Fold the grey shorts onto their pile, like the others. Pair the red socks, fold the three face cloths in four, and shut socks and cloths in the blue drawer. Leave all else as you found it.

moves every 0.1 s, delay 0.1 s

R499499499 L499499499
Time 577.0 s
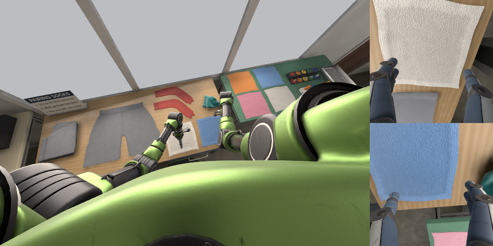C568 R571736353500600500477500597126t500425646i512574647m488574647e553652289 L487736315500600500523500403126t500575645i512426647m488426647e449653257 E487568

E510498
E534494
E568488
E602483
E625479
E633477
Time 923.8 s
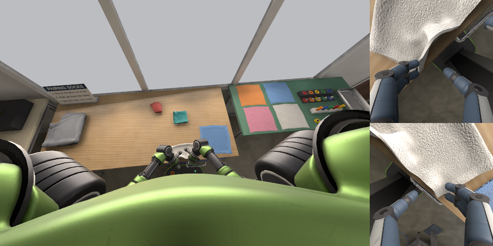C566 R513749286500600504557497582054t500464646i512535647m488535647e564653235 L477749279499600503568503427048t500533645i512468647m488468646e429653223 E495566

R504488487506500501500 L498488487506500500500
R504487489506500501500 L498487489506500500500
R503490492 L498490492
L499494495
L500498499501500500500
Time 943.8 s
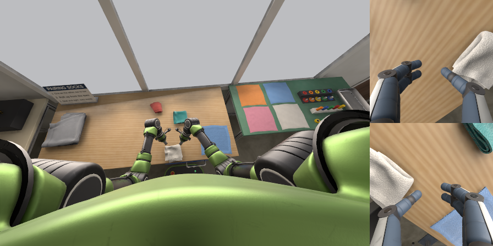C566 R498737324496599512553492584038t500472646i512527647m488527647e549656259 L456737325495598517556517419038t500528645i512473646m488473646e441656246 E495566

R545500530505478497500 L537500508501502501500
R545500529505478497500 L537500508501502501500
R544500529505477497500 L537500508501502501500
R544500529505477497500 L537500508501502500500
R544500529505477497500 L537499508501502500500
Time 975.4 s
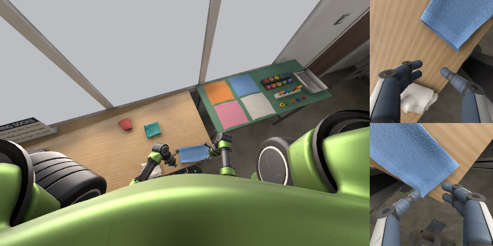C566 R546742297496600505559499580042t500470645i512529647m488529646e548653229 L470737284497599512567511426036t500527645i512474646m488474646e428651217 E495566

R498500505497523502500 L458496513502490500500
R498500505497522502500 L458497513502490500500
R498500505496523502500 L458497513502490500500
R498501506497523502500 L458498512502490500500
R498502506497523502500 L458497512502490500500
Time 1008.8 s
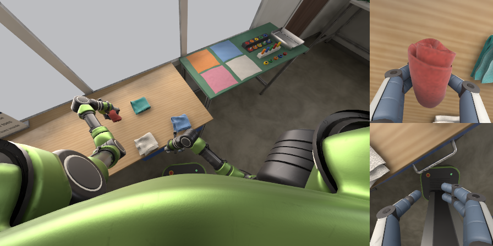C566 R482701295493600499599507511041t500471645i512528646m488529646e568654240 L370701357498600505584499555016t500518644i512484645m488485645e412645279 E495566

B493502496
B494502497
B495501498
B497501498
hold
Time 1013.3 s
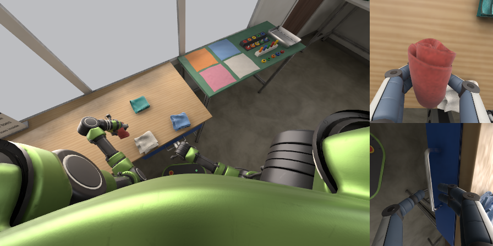C566 R485729305469579552460439568026t500478646i512521647m488521647e568654245 L392696325493599512589501547016t500517644i512484645m488485645e439656249 E495566

L501499499
hold
hold
hold
hold
R501499499
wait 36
R500500499
R500502500
R499504501
R499505502
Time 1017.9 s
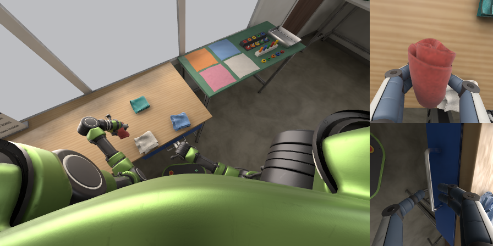C566 R485729305469579552460439568026t500478646i512521647m488521647e568654245 L392696325493599512588501547016t500517644i512484645m488485645e439656248 E495566

R499506502
R499506502501499500500
R499506502
R499506502
R499507502
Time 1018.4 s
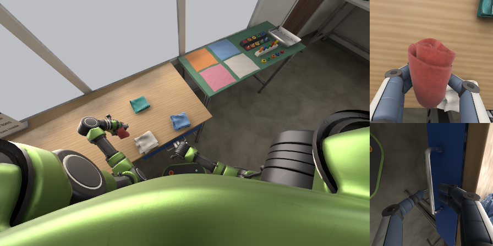C566 R484731306468579553459438567026t500478646i512521647m488521647e566655246 L392696325493599512588501547016t500517644i512484645m488485645e439656248 E495566

R498506502
R498506502
R498506503
R498506503
R498505504
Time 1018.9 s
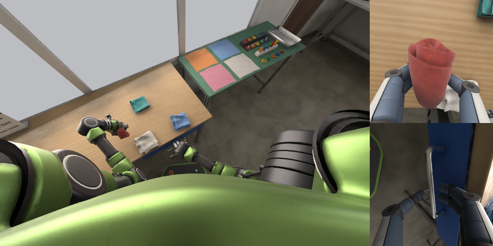C566 R483735308468579553459438567026t500478646i512521647m488521647e564655247 L392696325493599512588501547016t500517644i512484645m488485645e439656248 E495566

R498505503
R498505503
R498506503
R498506503
R498506504
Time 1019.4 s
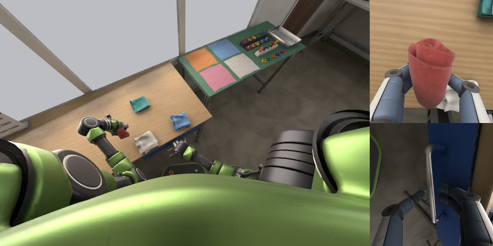C566 R482737309468579553459438567026t500478646i512521647m488521647e563655248 L392696325493599512588501547016t500517644i512484645m488485645e439656248 E495566

R498505504
R499505503
hold
R500501500
hold
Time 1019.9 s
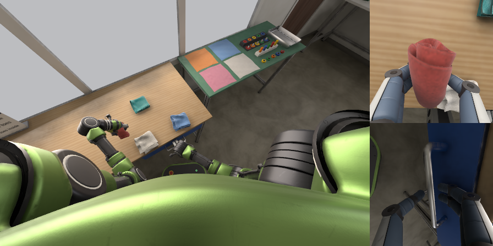C566 R481739311468579553459438567026t500478646i512521647m488521647e561656249 L392696325493599512588501547016t500517644i512484645m488485645e439656248 E495566

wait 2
Rt500505500i500495500m500495500
hold
Rt500505500i500495500m500494500
Rt500506500i500495500m500494500
Rt500505500i500495500m500494500
Rt500506500i500495500m500494500
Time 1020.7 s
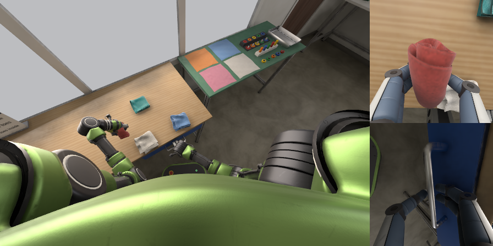C566 R481739311468579553459438567012t500485646i512515647m488514647e560656249 L392696325493599512588501547016t500517644i512484645m488485645e439656248 E495566

Rt500506500i500494500m500494500
Rt500506500i500494500m500494500
Rt500505500i500494500m500495500
Rt500502499i500498499m500498499
Rt500508496i500494497m500493497
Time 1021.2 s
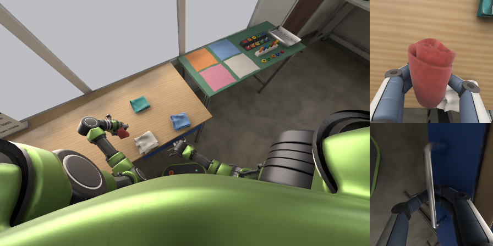C566 R481739311468579553459438567000t500493646i512507647m488506647e561656249 L392696325493599512588501547016t500517644i512484645m488485645e439656248 E495566

Rt500516491i500489494m500488494
Rt500523486i500483491m500482490
Rt500521487i500485492m500484491
hold
Rt500519489
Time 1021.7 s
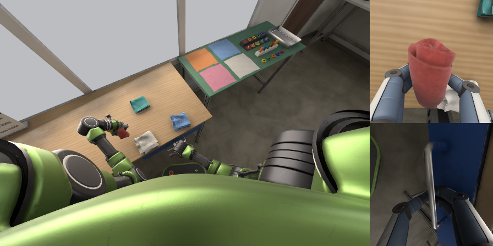C566 R481739311468579553459438567000t500497643i512503644m488502645e560656249 L392696325493599512588501547016t500517644i512484645m488485645e439656248 E495566

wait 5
R502497497
R503497495
R504498493
R506498490
R508497486
R511497482
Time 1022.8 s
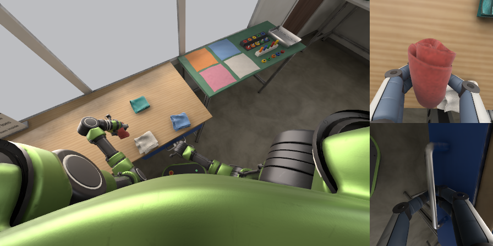C566 R482739309468579553459438567000t500497643i512503645m488503645e562656247 L392696325493599512588501547016t500517644i512484645m488485645e439656248 E495566

R513497479
R514497477
R516497473
R518497470
R520497466
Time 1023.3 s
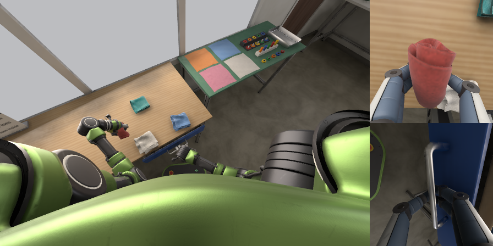C566 R487739301468579553459438567000t500497643i512503645m488503645e569654245 L392696325493599512588501547016t500517644i512484645m488485645e439656248 E495566

R522497463
R524497460
R526497457
R527497456
R527497456
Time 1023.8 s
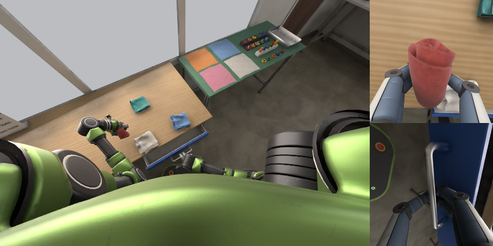C566 R494739289468579553459438567000t500497643i512503645m488503645e578652244 L392696325493599512588501547016t500517644i512484645m488485645e439656248 E495566

R526497458
R524497461
R521497466
R517497473
R511497482
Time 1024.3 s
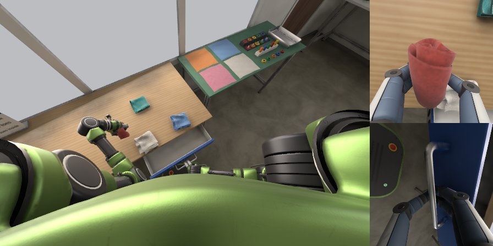C566 R503739274468578553459438567000t500497643i512503645m488503645e591648252 L392696325493599512588501547016t500517644i512484645m488485645e439656248 E495566

hold
hold
R503497495
hold
hold
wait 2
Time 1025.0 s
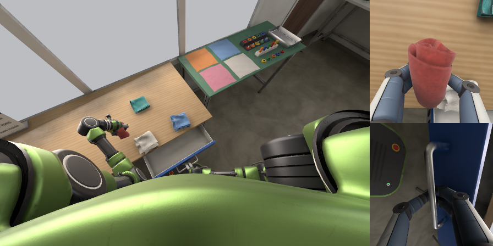C566 R504739272468579553459438567000t500497643i512503645m488503645e592647254 L392696325493599512588501547016t500517644i512484645m488485645e439656248 E495566

R503497495499501499500
R504497493498501499500
R505497491497501498500
R506497490497500498500
R506497490497500498500
R506497490497500498500
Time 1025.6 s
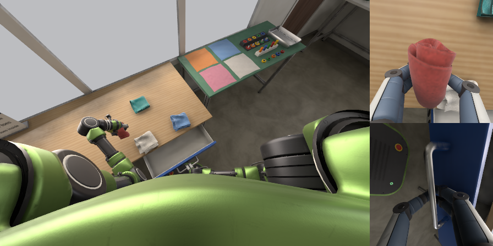C566 R505739271470581551459441569000t500497643i512503645m488503645e592647254 L392696325493599512588501547016t500517644i512484645m488485645e439656248 E495566

R506497490496500498500
R506497490496500498500
R506497490496500498500
R506497490497500498500
R506497490497500498500
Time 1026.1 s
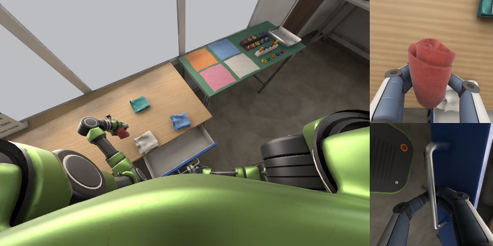C566 R506739268472584547457445572000t500497643i512503645m488503645e593647254 L392696325493599512588501547016t500517644i512484645m488485645e439656248 E495566

R506497490497500497500
R506497489497500497500
R506497489496500498500
R506497489496500498500
R506497490496500498500
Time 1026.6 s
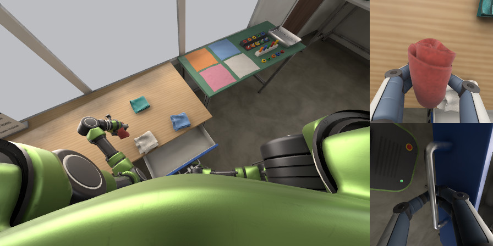C566 R508740265474586543456450574000t500498643i512503645m488503645e593647255 L392696325493599512588501547016t500517644i512484645m488485645e439656248 E495566

R506497490497500498500
R506497490497500498500
R506497490497500498500
R506497490496500498500
R506497490496500497500
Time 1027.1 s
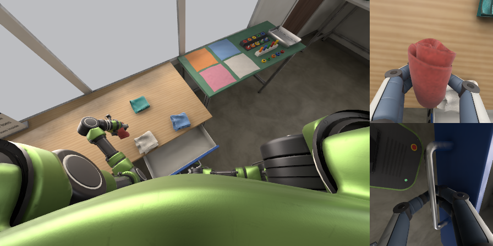C566 R510740263477589539454455577000t500498643i512503645m488503645e593647255 L392696325493599512588501547016t500517644i512484645m488485645e439656248 E495566

R506497490
R506497490497500498500
R506497489497500498500
R507497489496500498500
R506497490496500497500
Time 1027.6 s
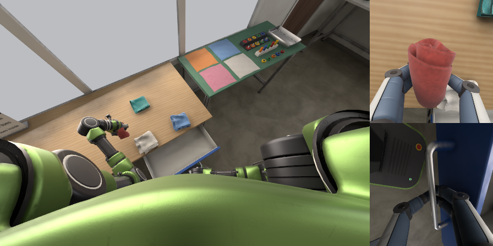C566 R511740260479591535453459578000t500498643i512503645m488503645e593646255 L392696325493599512588501547016t500517644i512484645m488485645e439656248 E495566

R506497490
R506497490
R507497490
R507497490
R507497490
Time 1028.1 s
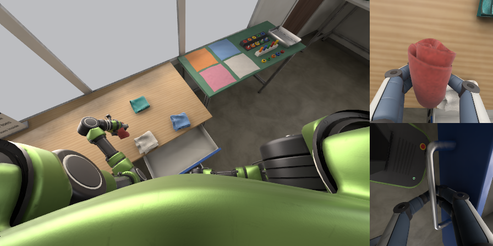C566 R513740257481593533453462579000t500498643i512503645m488503645e594646256 L392696325493599512588501547016t500517644i512484645m488485645e439656248 E495566

R507497490
R507497490
R507497490
R507497490
R507497490
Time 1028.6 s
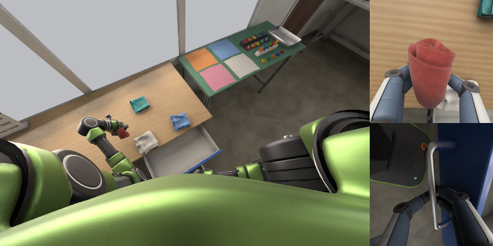C566 R515740255481593533452462579000t500498643i512503645m488503645e595646260 L392696325493599512588501547016t500517644i512484645m488485645e439656248 E495566

R506497490
R506497490
R507497490
R507497489
R507497490
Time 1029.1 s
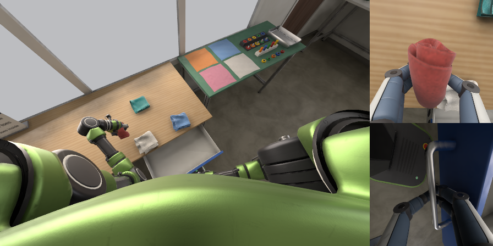C566 R516740252481593533453462579000t500498643i512503645m488503645e595645263 L392696325493599512588501547016t500517644i512484645m488485645e439656248 E495566

R506497490
R506497491
hold
hold
hold
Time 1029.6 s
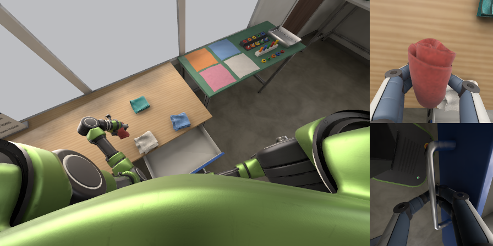C566 R517740250481593533453462579000t500498643i512503645m488503645e595645267 L392696325493599512588501547016t500517644i512484645m488485645e439656248 E495566

hold
L516499493501506502500
L532498487501512504500
L545498482502517505500
L549497480502518505500
L550497480502518505500
